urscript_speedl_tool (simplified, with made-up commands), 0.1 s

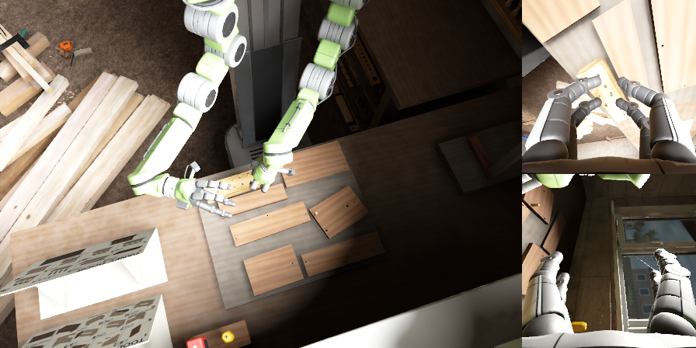R -117 1087 366, 96 0 -26, 0 -100 0, 126, tips 18 -75 146, 18 74 147, -18 74 147, -18 -74 147. L -35 1280 509, -25 97 6, -16 2 -99, 22, tips 18 19 146, 18 -19 146, -18 -19 146, -18 19 146. Base. Camera 2208, -2 92 38, 100 2 0

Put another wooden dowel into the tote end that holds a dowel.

right: speedl(in_tool([0.000, 0.000, 0.000, 0.00, 0.00, 0.00]), a=5)
right: rq_move(0)
right: set_thumb([0.000, 0.000, 0.000])
right: set_index([0.000, 0.000, 0.000])
right: set_middle([0.000, 0.000, 0.000])
right: set_ring([0.000, 0.000, 0.000])
left: speedl(in_tool([-0.133, -0.072, 0.077, 0.13, -0.22, 0.42]), a=5)
left: rq_move(211)
left: set_thumb([0.000, 0.000, 0.000])
left: set_index([0.000, 0.000, 0.000])
left: set_middle([0.000, 0.000, 0.000])
left: set_ring([0.000, 0.000, 0.000])
set_base([0.000, 0.000, 0.00])
